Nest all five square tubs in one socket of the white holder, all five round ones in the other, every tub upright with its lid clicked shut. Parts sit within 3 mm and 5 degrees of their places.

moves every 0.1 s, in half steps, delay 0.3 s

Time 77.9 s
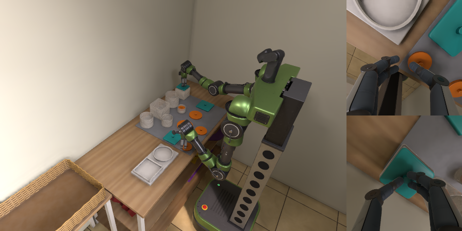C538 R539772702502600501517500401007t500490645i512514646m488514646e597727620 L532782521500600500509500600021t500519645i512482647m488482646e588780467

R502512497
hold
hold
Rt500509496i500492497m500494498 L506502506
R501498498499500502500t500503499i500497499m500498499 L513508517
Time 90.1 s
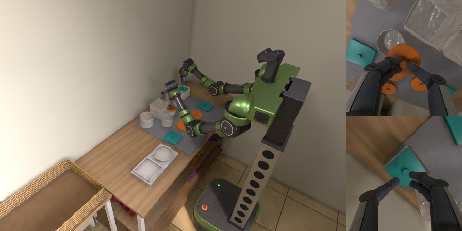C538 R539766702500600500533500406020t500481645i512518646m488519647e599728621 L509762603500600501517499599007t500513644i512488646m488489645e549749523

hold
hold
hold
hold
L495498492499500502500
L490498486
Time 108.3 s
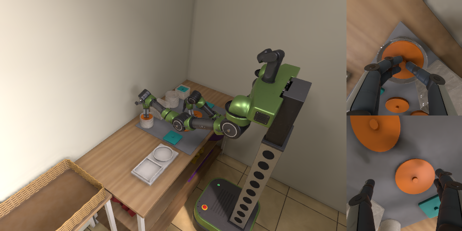C538 R545783602500600500541500409126t500425646i512574647m488573647e621774566 L463778595500600498500502600007t500511644i512488646m488487646e528731521

R490498482t500510499i500489499m500490499 Lt500503500i500497500m500497500
R486498474t500510499i500489499m500490499 L501498498t500503500i500496500m500496500
R480498464t500511500i500489500m500489500 L501496498t500503500
R474498455500502500500t500511500i500487499m500488500 L502488497t500503500i500497500
R468496449t500512498i500487495m500487497 L504478498i500498500m500501500
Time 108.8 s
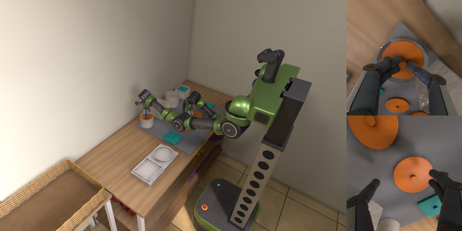C538 R543782600500600500541500409098t500441646i512556646m488557647e620774565 L463778595500600498500502600012t500514644i512485646m488484646e528731521

R466496445500504500500t500511494i500487491m500488493 L503464492t500502500i500498500m500501500
R463496439t500512489i500487486m500487487 L504452483t500502501m500499500
R461496435499504502500t500513486i500489489m500489487 L504452460t500502501m500499500
R459496434t500512489i500490493m500490491 L505464429
R459494434499504502500t500511493i500490497m500490495 L505482399
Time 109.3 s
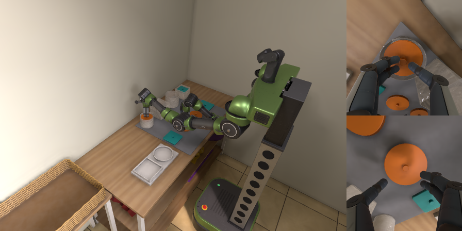C538 R537782591500600500540500408065t500457642i512538640m488540642e617772563 L463775594500600498500502600018t500517644i512482646m488483646e528731521

R459496434500504500500t500510498i500490499m500491499 L507500377t500501500
R460496432500504500500t500508499i500494499m500494499 L507514362501500498500
R461498435500504500500t500505500i500495500m500495500 L508526358
R461498435t500505500i500497500m500495500 L509536356
R462500438t500502499i500498499m500498499 L509542359
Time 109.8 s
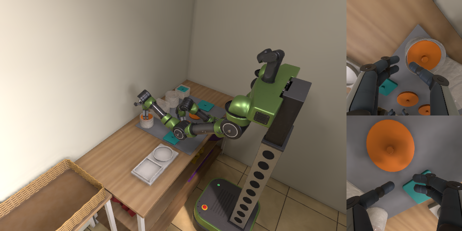C538 R527782576500600500537500407030t500476630i512521631m488523631e609769557 L464770574500600499500501600020t500519645i512482646m488482646e530744509

R466502442500502500500t500503500i500498500m500497500 L509544363500500500500
R468508449500504500500t500503499i500497499m500498499 L508542372
R473512457t500500501i500500501m500500501 L508534391
R479520463t500500501m500499500 L507526419
R485524471 L505516451
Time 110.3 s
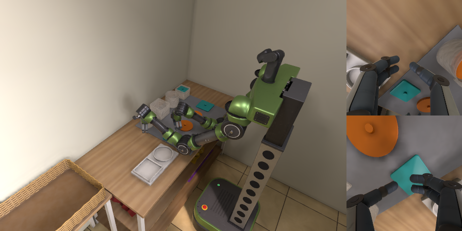C538 R520782564500600500536500407022t500480629i512519630m488519630e603766553 L465778548500600500500500600021t500520645i512482646m488482646e534756496

R490528479 L503508476
R494530487499500502500
R497534493 L504498498
R499532497t500500499
R501524498
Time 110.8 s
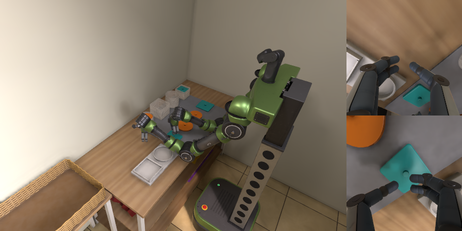C538 R515787557500600500535500406021t500480630i512518631m488518631e601764550 L465782534500600500500500600021t500520645i512482646m488482646e538762487

R503518499
R503514499
R502510501
hold
hold
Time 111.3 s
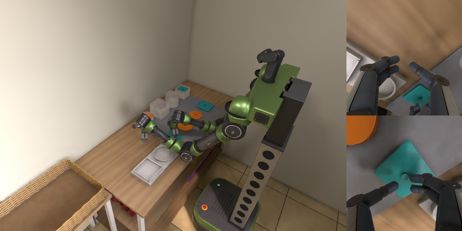C538 R515792557500600500534500406021t500480629i512518631m488518631e602765550 L466782534500600500500500600021t500520645i512482646m488482646e539762487

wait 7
R503500502
hold
hold
R504498500
hold
hold
hold
R502500501
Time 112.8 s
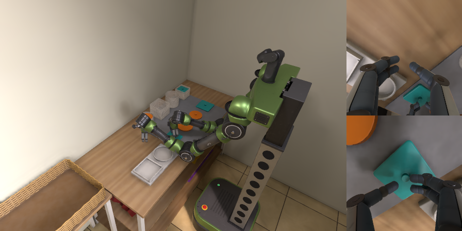C538 R515794557500600500534500406021t500480629i512518631m488518631e603765550 L466782534500600500500500600021t500520645i512482646m488482646e539762487

R503504502
R503512502
R504520500
R504524500
R503526499
R502520501
R502514501
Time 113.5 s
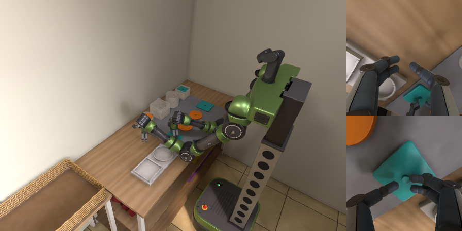C538 R515795557500600500534500406021t500480629i512518631m488518631e603765550 L466782534500600500500500600021t500520645i512482646m488482646e539762487

R502508501
Rt500500501
hold
Rt500503501i500495500m500496500
Rt500504501m500495500
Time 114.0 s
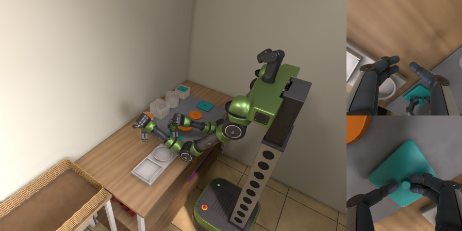C538 R515799557500600500534500406020t500481629i512519631m488518631e604766550 L466782534500600500500500600021t500520645i512482646m488482646e539762487

R503504499498500499500i500494500m500495500
Rt500504501i500494500m500495500
Rt500504501i500500499m500501500
Rt500504500
Rt500500501i500498499m500499499
Rt500501499i500495498m500495498
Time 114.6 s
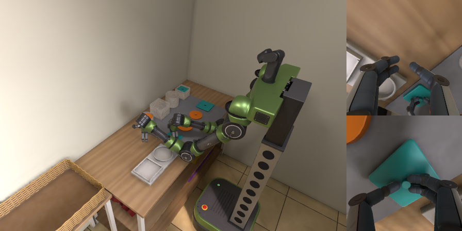C538 R515799557500600500534500406011t500485629i512514632m488514631e604766550 L466782534500600500500500600021t500520645i512482646m488482646e538762487

Rt500503498i500493498m500493498
Rt500505497i500492497m500493497
hold
Rm500495498
hold
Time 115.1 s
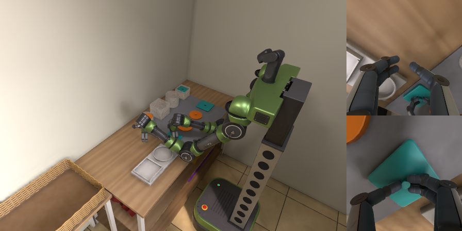C538 R515799557500600500535500406009t500487628i512513631m488513630e604766550 L466782534500600500500500600021t500520645i512482646m488482646e538762487

hold
R503498502
R503492502
R505478508
R506462520
R509450549
R512446579
R515444607
R518444625 L502498501
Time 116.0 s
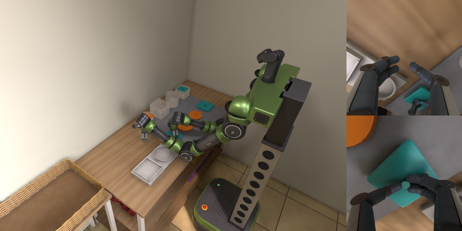C538 R516796559500600500534500406009t500487628i512513631m488513631e604766551 L465782534500600500500500600021t500520645i512482646m488482646e538762487

R519444633
R521444634
R520444636
R520444636
R520444636
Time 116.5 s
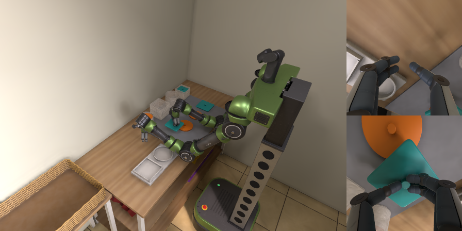C538 R519783585500600499534499406009t500487628i512513631m488513631e602765561 L465782534500600500500500600021t500520645i512482646m488482646e538762487

R522444637
R522448637
R521454639
R520468641
R521480642
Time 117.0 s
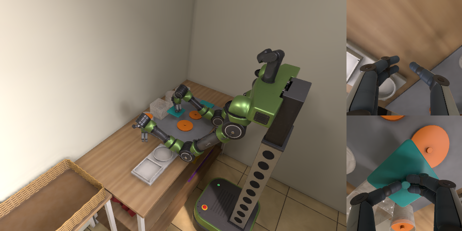C538 R522772613500600499534499406009t500487628i512513631m488513631e599760574 L465782534500600500500500600021t500520645i512482646m488482646e538762487

R522490644
R522494644
R522496647
R522498647m500494496
R521498646
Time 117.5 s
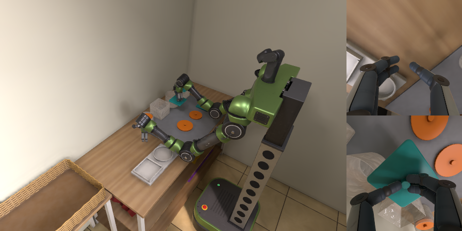C538 R526768640501600499534499406009t500487628i512513631m488513631e597755586 L465782534500600500500500600021t500520645i512482646m488482646e538762487

R522498644
R522498644
R522498644
R521502642503500502500
R520508632
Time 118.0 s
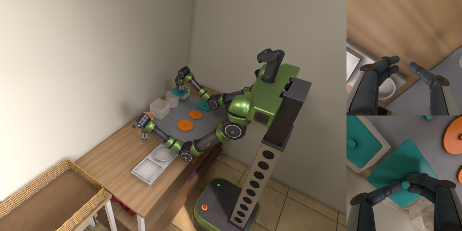C538 R530768673501600499534498406009t500487628i512512631m488513631e597743605 L466782534500600500500500600021t500520645i512482646m488482646e539762487

R516512605
R512512574
R507508540
hold
hold
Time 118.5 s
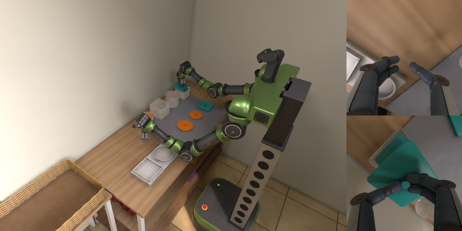C538 R533770699501600499534499406009t500487628i512512631m488513631e597727619 L466782534500600500500500600021t500520645i512482646m488482646e539762487

hold
Rt500504498
hold
hold
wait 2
R500496496
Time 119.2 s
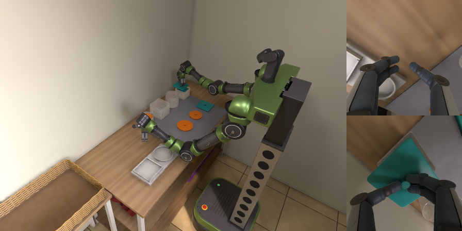C538 R534771701500600500535500406009t500487628i512512631m488513631e597726620 L466782534500600500500500600021t500520645i512482646m488482646e539762487

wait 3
R511498498498502499500
R520500498
R531508500497502498500
R533516500497502498500
R527522498497502498500
R517528499
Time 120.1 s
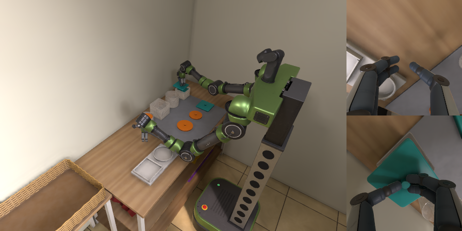C538 R534771701500600499534499406009t500487628i512512631m488513631e597726620 L466782534500600500500500600021t500520645i512482646m488482646e539762487

R508530498
R504530498
R502530497
R502530497
R502526497
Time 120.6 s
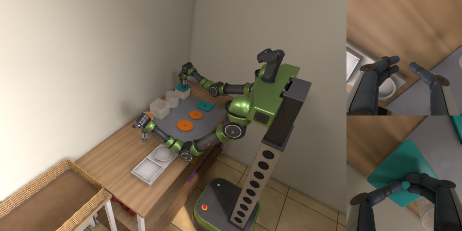C538 R539777701502600497533497406009t500487628i512512631m488513631e600730620 L466782534500600500500500600021t500520645i512482646m488482646e539762487

R502526497
Rt500504500
hold
Rt500506498i500495498m500495498
hold
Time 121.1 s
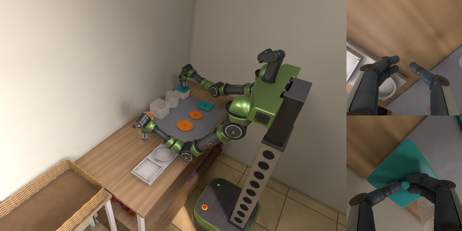C538 R539779701501600498533498406009t500486627i512512630m488513630e600730620 L466782534500600500500500600021t500520645i512482646m488482646e539762487

hold
R503520495
R503514495
R503504495
R503492495
R502470494
R500446493
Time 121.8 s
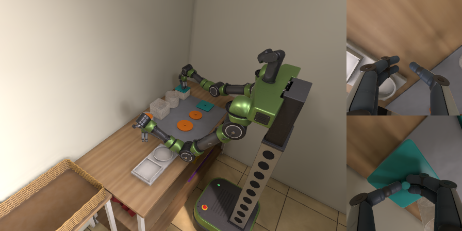C538 R539780701501600498533498406009t500487627i512513630m488513630e600729620 L466782534500600500500500600021t500520645i512482646m488482646e538762487

R496418488
R492400483i500493497m500493497
R483386475
R475380468
R465386454
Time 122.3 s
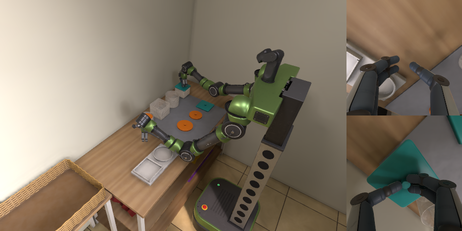C538 R538769700501600498533497406008t500487628i512513631m488513631e599729620 L466782534500600500500500600021t500520645i512482646m488482646e539762487

R454398442
R441420425
R432440414500500500500
R421466400502500501500
R412482392
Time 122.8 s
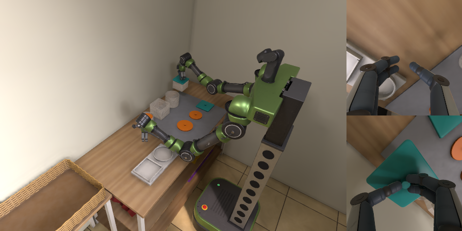C538 R530748691501600498533498406008t500487628i512512631m488513631e592722618 L466782534500600500500500600021t500520645i512482646m488482646e539762487

R408492387
R407496386
R407496386
R408496387
R412502389502500501500
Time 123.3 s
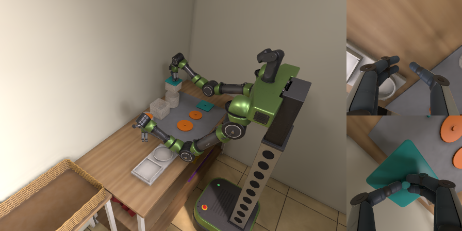C538 R514744672501600499533498406008t500487628i512512631m488513631e584721609 L466782534500600500500500600021t500520645i512482646m488482646e539762487

R417506395
R429510410
R444512428501500503500
R461512449i500494496m500494496
R477512469
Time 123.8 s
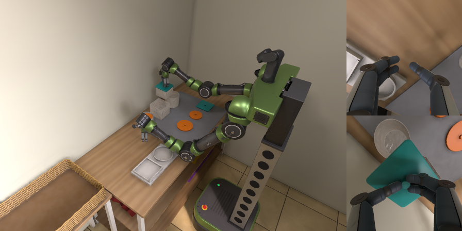C538 R495744649501600499533499406008t500487628i512512631m488513631e574717597 L465782534500600500500500600021t500520645i512482646m488482646e539762487

R492506483
hold
R502498497
hold
hold
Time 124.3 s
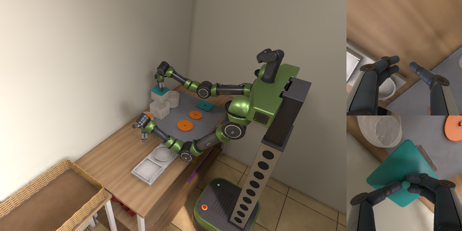C538 R487747640500600500533500406008t500487628i512512631m488513631e571714591 L465782534500600500500500600021t500520645i512482646m488482646e539762487

hold
hold
hold
hold
R506496502
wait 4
R505494496
R504490490498500499500
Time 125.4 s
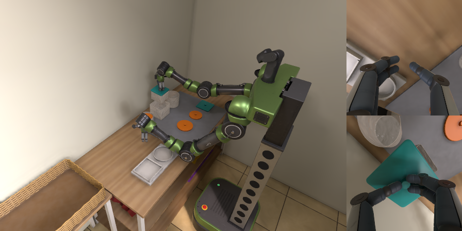C538 R487747641500600500533500406008t500487628i512512631m488513631e571714591 L465782534500600500500500600021t500520645i512482646m488482646e539762487

R504484479497500498500
R506480468495500497500
R506482457495500497500
R507492452493500496500
R507510455492500497500
R506530464
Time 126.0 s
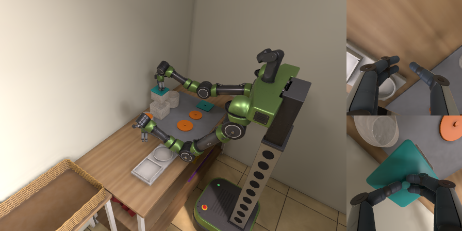C538 R488745637501600498533498406008t500487628i512512631m488513631e570713590 L465782534500600500500500600021t500520645i512482646m488482646e539762487

R506554475497500498500
R504570486
R503586495498500499500
R503592499
R504592500t500504498i500493495
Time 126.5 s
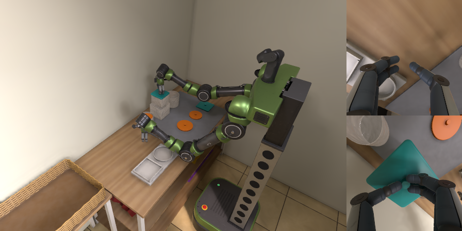C538 R488750629503600494533493406008t500487628i512512631m488513631e570717587 L465782534500600500500500600021t500520645i512482646m488482646e539762487

R504588500
R506576499
R506562499
R503544499
R503530499
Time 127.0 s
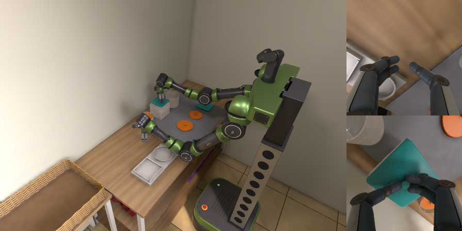C538 R488771629504600493533493406008t500487628i512512631m488513631e573725586 L465782534500600500500500600021t500520645i512482646m488482646e539762487

R504516500
R504508500
hold
hold
hold
